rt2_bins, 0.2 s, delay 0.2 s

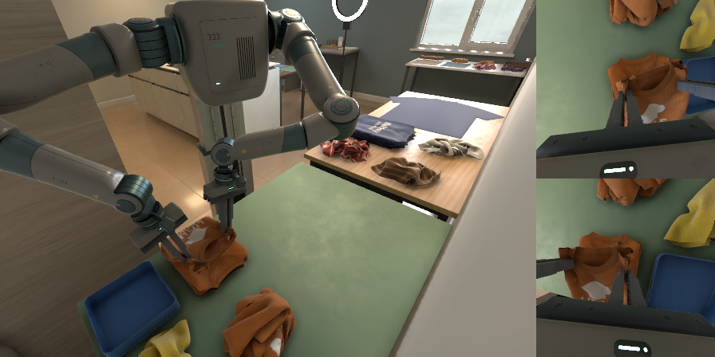R 404 -340 115, 2 22 -98, 26 -94 -21, 7. L 364 -193 115, 13 -18 -97, 26 -94 21, 7. Base. Camera 931 -342 699, -72 40 -57, 51 86 -4

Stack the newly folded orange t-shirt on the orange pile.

0 134 130 120 127 132 128 239 134 130 119 128 132 128 246 128 128 128
